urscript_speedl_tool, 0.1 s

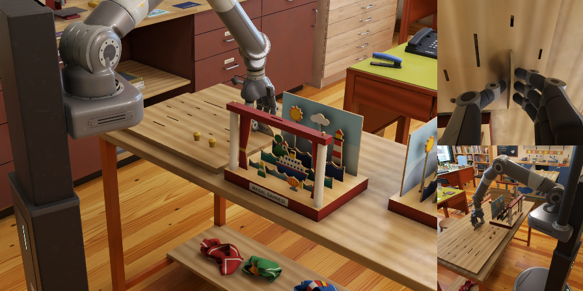R 139 866 1935, 8 99 9, 68 -12 72, 14, tips 0 -20 176, 30 17 178, 0 18 178, -30 17 178. Base. Camera 917, 0 44 90, 100 0 0

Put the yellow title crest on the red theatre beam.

speedl(in_tool([0.000, 0.000, 0.000, 0.00, 0.00, 0.00]), a=5)
rq_move(241)
set_thumb([0.000, 0.049, -0.011])
set_index([0.000, -0.031, 0.001])
set_middle([0.000, -0.044, 0.000])
set_ring([0.000, -0.037, -0.002])
set_base([0.000, 0.000, 0.00])
